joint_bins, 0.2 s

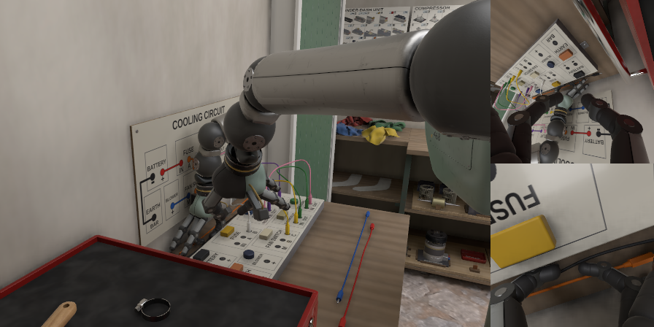R joints 89 22 -119 59 -60 15 76, 660 -219 0, 3 6 -100, 58 82 7, 21, tips 0 -23 128, 23 103 129, 0 15 131, -23 103 129. L joints 111 47 -109 113 -47 14 10, 548 83 234, 18 -53 -83, 89 44 -9, 23, tips 0 21 145, 23 -103 129, 0 -20 146, -23 -102 129. Torso joints 725. Base. Camera 463 770 544, 8 -95 -29, -100 -9 1

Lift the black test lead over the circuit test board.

128 131 130 133 131 125 129 26 128 129 128 128 128 128 128 126 128 128 128 128 128 128 128 128 128 128 128 48 128 128 128 128 128 128 128 128 128 128 128 128 128 128 128 128
